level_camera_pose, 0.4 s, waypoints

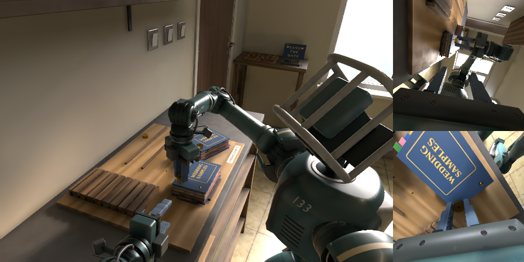R -25 537 722, 0 100 0, 64 0 -76, 24. L -54 487 500, 34 17 93, 6 -99 16, 50. Base. Camera 625, 2 47 88, 100 -4 0
R494634431500600500564500424024 L487622375534517593506401516050 B500500500

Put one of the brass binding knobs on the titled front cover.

R494637431500600500564500424016
